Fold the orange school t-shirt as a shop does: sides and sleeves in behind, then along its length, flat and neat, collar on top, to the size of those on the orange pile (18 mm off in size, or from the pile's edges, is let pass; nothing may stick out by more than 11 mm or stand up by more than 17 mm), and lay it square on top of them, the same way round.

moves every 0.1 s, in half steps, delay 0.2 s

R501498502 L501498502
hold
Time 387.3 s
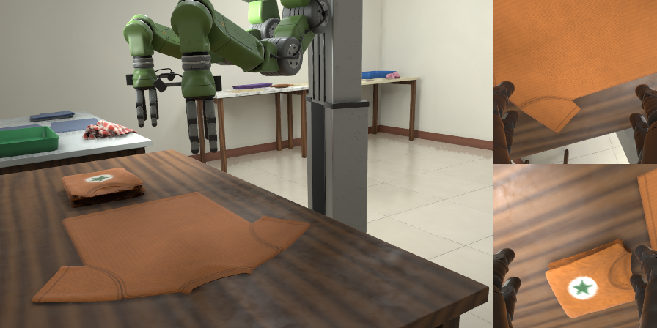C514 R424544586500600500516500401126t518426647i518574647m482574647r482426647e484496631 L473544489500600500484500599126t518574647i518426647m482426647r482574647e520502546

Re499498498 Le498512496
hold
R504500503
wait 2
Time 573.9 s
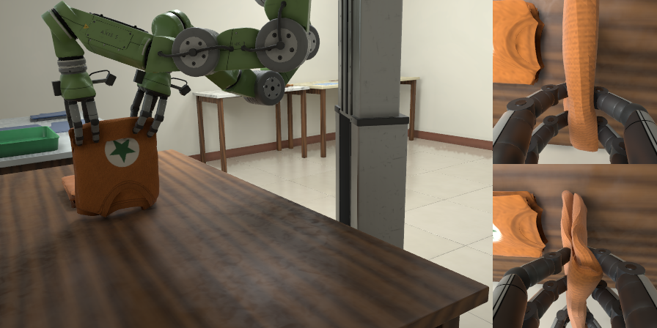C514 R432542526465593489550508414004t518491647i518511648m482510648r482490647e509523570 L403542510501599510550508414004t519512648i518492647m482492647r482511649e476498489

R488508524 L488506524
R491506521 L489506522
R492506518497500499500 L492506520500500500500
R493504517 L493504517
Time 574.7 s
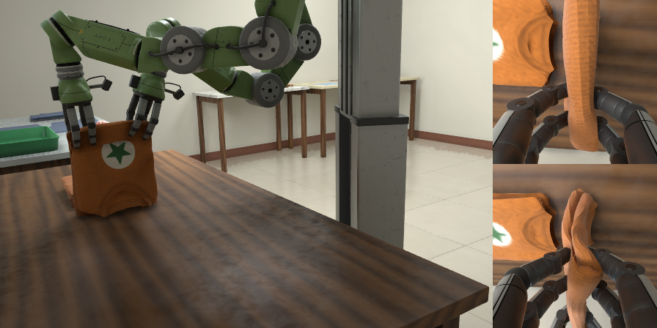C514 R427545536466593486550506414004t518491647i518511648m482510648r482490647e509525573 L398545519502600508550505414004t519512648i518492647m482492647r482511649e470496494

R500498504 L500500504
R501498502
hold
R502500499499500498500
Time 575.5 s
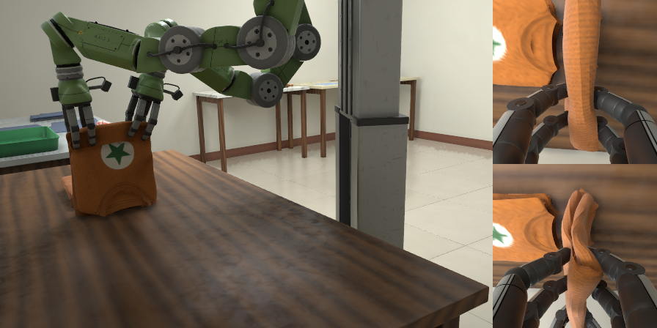C514 R426545537467593486551505414004t518491647i518511648m482510648r482491647e509525573 L397546521502600508550506414004t519512648i518492647m482492647r482511649e469496495

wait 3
R501500502 L503500501
R499502503 L500500504
R497504506 L498502508
R495506512497502499500 L494506510497502499500
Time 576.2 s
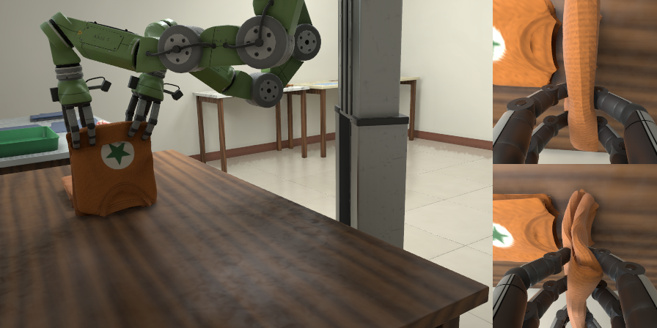C514 R426546538467593486551505414004t518491647i518511648m482510648r482491647e509525573 L397546521503600507551505414004t519512648i518492647m482492647r482511649e468496495

R494508514 L493508513
R492510518497500499500 L493510517497500499500
R491512521497500499500 L491512521
R489514522497500499500 L489512522497500499500
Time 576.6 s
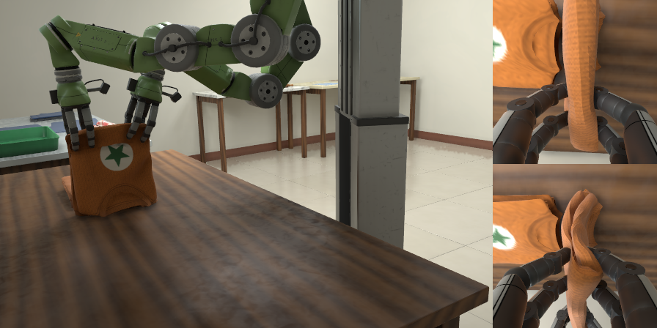C514 R424547540467593485550504413004t518491647i518511648m482510648r482491647e509525574 L395548524504600506550503414004t519512648i518492647m482492647r482511649e466495497

R489514522496500497500 L489514522496500497500
R488514524496500497500 L489514522497500499500
R487514523497500499500 L487514523496500500500r500477489
R489514522497500499500 L489514522
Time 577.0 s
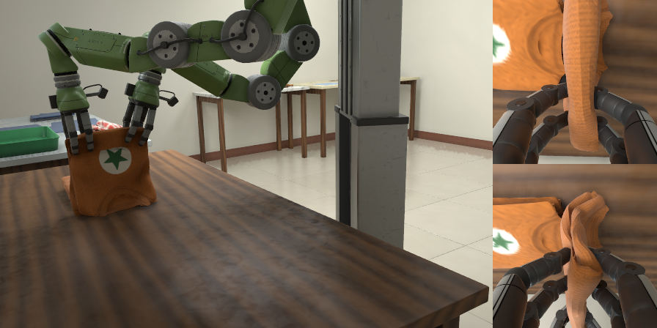C514 R422550544469593482550501414004t518491647i518511648m482510648r482491647e508526575 L393551528506600504551500414004t519512648i518492647m482492647r482511649e462493501

R491514521497502499500 L491512521497500499500
R492512518497502499500 L492510518
R494508514497500499500 L492506515
R495506512 L497506511498502501500
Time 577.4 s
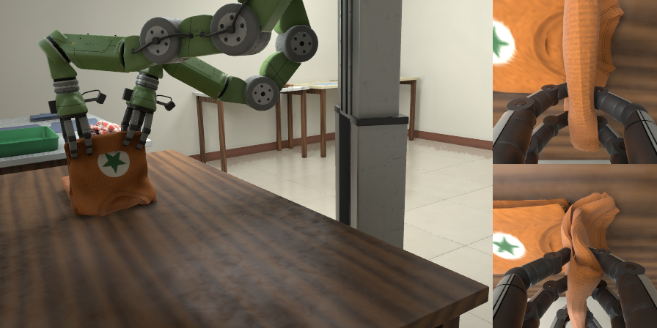C514 R419554550470593480550498414004t518491647i518511648m482510648r482491647e507527576 L390555533507600501551497414004t519512648i518492647m482492647r482511649e458491505

R497504506 L498504505
R498502505 L499500503500500500500
R501500502 L501500502
hold
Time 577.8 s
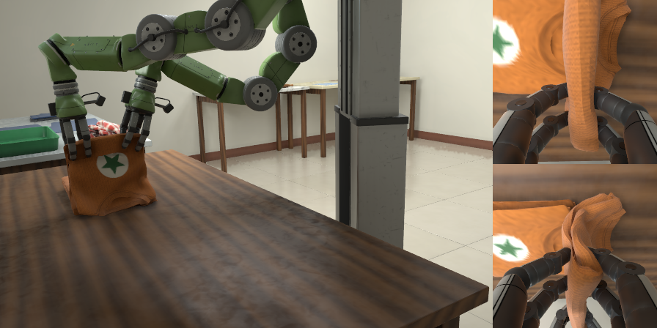C514 R417556552470593479550497414004t518491647i518511648m482510648r482491647e506527576 L388557536507600500550496414004t519512648i518492647m482492647r482511649e456489507

L504498498
hold
hold
hold
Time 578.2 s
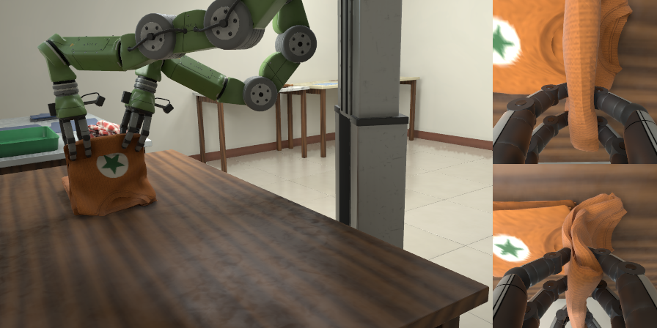C514 R417556553470593479550497414004t518491647i518511648m482510648r482491647e506527576 L388557536507600500550496414004t519512648i518492647m482492647r482511649e455488507

hold
R501498497 L501496497
hold
L504498498
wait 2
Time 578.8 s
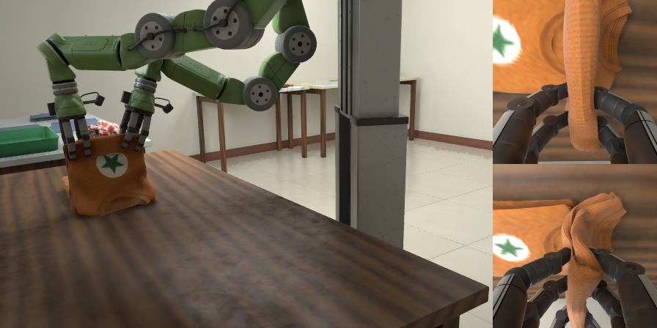C514 R417556552470593479550497414004t518491647i518511648m482510648r482491647e506527576 L387556536507600500550496414004t519512648i518492647m482492647r482511649e455488507

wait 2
B502497500
B508487500
B516474500
R496502509497500499500 B522463500
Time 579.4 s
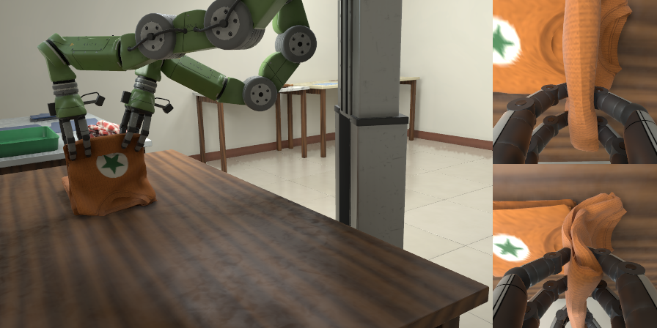C514 R417556552470593479550497414004t518491647i518511648m482510648r482491647e506527577 L388556536507600500550496414004t519512648i518492647m482492647r482511649e455488508

B525457500
L497502511497500499500 B524459500
L503498501 B518468500
B510482500
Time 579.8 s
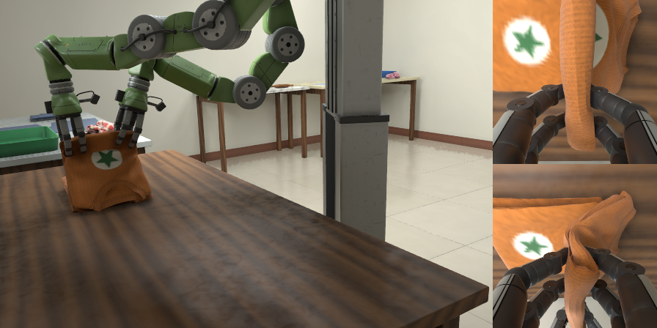C514 R408556567470593479550496414004t518491647i518511648m482510648r482491647e497527591 L379556551507600500550497414004t519512648i518492647m482492647r482511649e446488522

hold
hold
hold
hold
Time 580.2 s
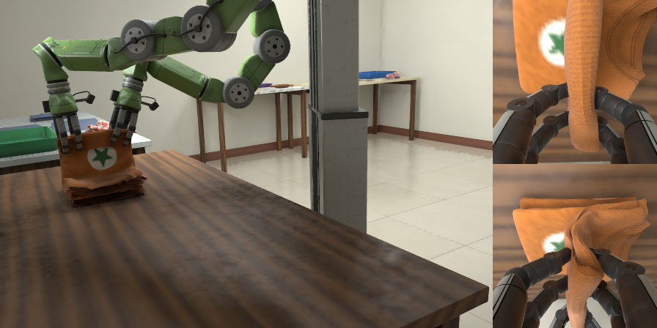C514 R402556579471593478550495414004t518491647i518511648m482510648r482491647e492527601 L372557562507600499551495414004t519512648i518492647m482492647r482511649e441489531

hold
hold
R502500504
hold
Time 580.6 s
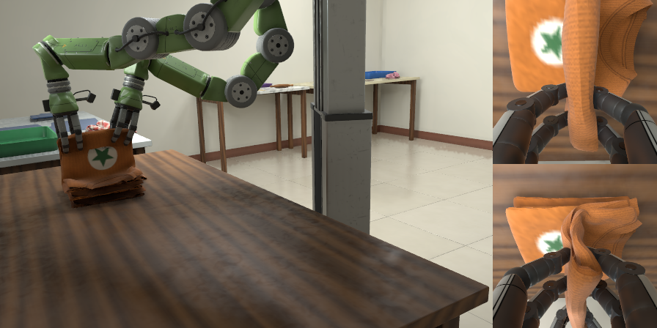C514 R403556576470593479550497414004t518491647i518511648m482510648r482491647e492527600 L374556559507600500551496414004t519512648i518492647m482492647r482511649e441488531

hold
hold
hold
hold
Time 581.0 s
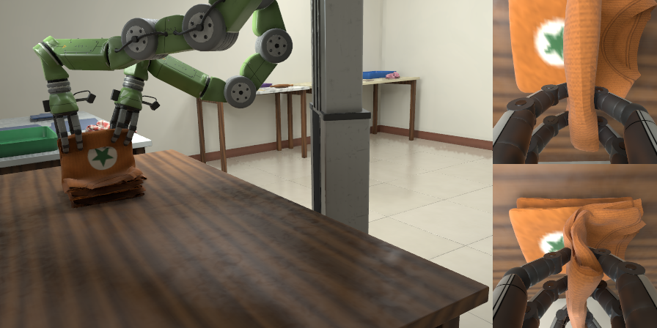C514 R403556576470593479550496414004t518491647i518511648m482510648r482491647e492527600 L374556560507600500551496414004t519512648i518492647m482492647r482511649e441488531

hold
hold
hold
hold
